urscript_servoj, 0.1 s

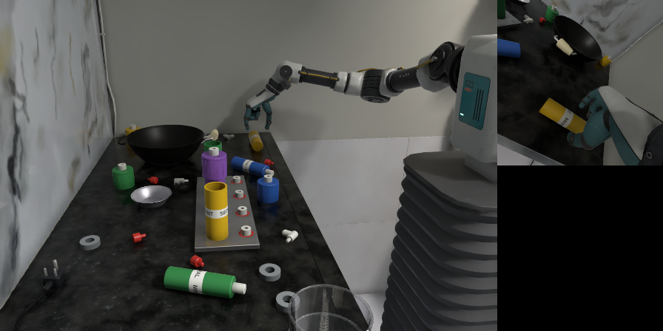R joints 18 68 75 74 -63 -15, 462 -642 73, 0 -1 -100, 100 -1 0, 36, tips 15 12 124, 15 82 126, 6 43 74, -10 41 66, -21 39 60. Torso joints 323. Base. Camera 652 802 503, -10 -92 -37, -99 11 0
servoj([0.3219, 1.1939, 1.3078, 1.2874, -1.1045, -0.2617])
rq_move(159)
set_thumb([0.015, 0.012, 0.124])
set_index([0.015, 0.082, 0.126])
set_middle([0.006, 0.043, 0.074])
set_ring([-0.010, 0.041, 0.066])
set_little([-0.021, 0.039, 0.060])
set_torso([0.323])
set_base([0.000, 0.000, 0.0000])

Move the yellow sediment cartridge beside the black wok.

servoj([0.3321, 1.1354, 1.2859, 1.2376, -1.0929, -0.2783])
rq_move(182)
set_thumb([0.015, 0.016, 0.124])
set_index([0.015, 0.078, 0.126])
set_middle([0.005, 0.043, 0.074])
set_ring([-0.010, 0.040, 0.066])
set_little([-0.020, 0.039, 0.060])
set_base([0.000, 0.000, 0.0001])
